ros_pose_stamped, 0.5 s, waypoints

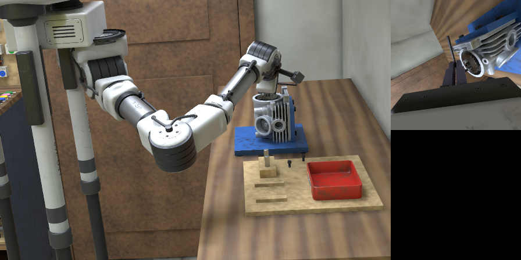R 667 178 180, 13 83 -53, -19 -51 -84, 5. Base. Camera 628 -1573 657, -10 94 -32, 99 8 -8
pose: {position: {x: 0.6669, y: 0.1782, z: 0.1799}, orientation: {x: -0.869, y: 0.114, z: -0.014, w: 0.482}}
gripper: {position: 0.0048}
base: {forward: 0.0000, left: 0.0000, turn_left: 0.000}

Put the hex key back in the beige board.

pose: {position: {x: 0.6660, y: 0.1874, z: 0.1820}, orientation: {x: -0.864, y: -0.068, z: 0.040, w: 0.498}}
gripper: {position: 0.0002}
base: {forward: -0.0005, left: -0.0002, turn_left: 0.000}
